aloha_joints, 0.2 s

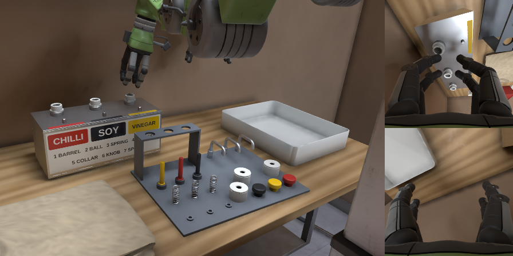R joints 3 69 12 11 143 112 73, 719 -233 257, 0 0 -100, 39 92 0, 126, tips 18 -74 147, 18 74 147, -18 74 147, -18 -74 147. L joints -15 33 49 19 29 -124 42, 650 107 230, 6 24 -97, -97 24 0, 28, tips 18 22 147, 18 -22 146, -18 -22 146, -18 22 147. Torso joints 821. Base. Camera -247 536 501, 74 -55 -39, -57 -82 6
[-0.269, 0.569, 0.855, 0.327, 0.499, -2.171, 0.739, 0.22, 0.018, 0.022, 0.147, 0.018, -0.022, 0.146, -0.018, -0.022, 0.146, -0.018, 0.022, 0.147, 0.057, 1.206, 0.207, 0.194, 2.504, 1.961, 1.269, 1.00, 0.018, -0.074, 0.147, 0.018, 0.074, 0.147, -0.018, 0.074, 0.147, -0.018, -0.074, 0.147, 0.821, 0.000, 0.000, 0.000]

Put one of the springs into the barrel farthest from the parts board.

[-0.319, 0.230, 1.143, 0.457, 0.539, -2.261, 0.681, 0.22, 0.018, 0.022, 0.147, 0.018, -0.022, 0.146, -0.018, -0.022, 0.146, -0.018, 0.021, 0.147, 0.057, 1.203, 0.212, 0.194, 2.503, 1.962, 1.269, 1.00, 0.018, -0.074, 0.147, 0.018, 0.074, 0.147, -0.018, 0.074, 0.147, -0.018, -0.074, 0.147, 0.821, 0.000, 0.000, 0.000]
